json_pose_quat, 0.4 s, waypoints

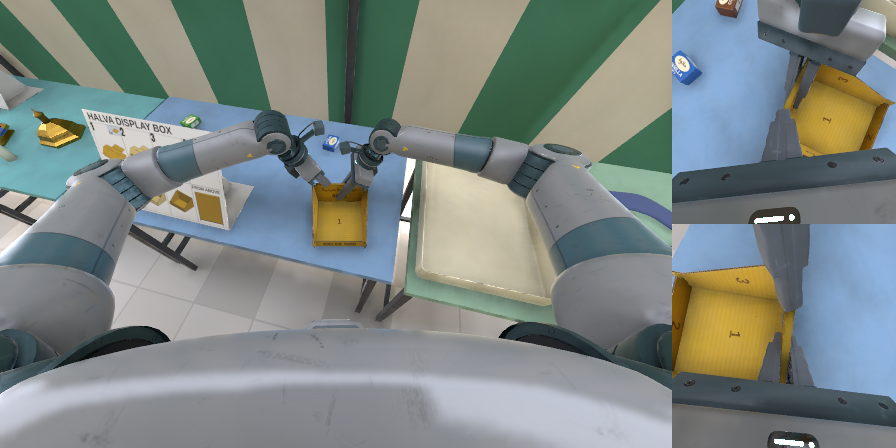R 596 -20 37, 1 42 -91, 100 -1 0, 9. L 591 27 105, 24 -39 -89, -85 -53 0, 0. Base. Head -1 59. Camera 120 0 646, 51 0 -86, -1 -100 0
{"right": {"position": [0.596, -0.020, 0.037], "rotation": [0.151, -0.693, -0.687, -0.155], "gripper": 0.009}, "left": {"position": [0.591, 0.027, 0.105], "rotation": [0.116, 0.850, -0.470, 0.208], "gripper": 0.000}, "base": [0.000, 0.000, 0.000], "head": [-0.009, 1.036]}

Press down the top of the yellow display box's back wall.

{"right": {"position": [0.596, -0.022, 0.040], "rotation": [0.152, -0.694, -0.687, -0.155], "gripper": 0.025}, "left": {"position": [0.592, 0.027, 0.095], "rotation": [0.115, 0.852, -0.469, 0.204]}}
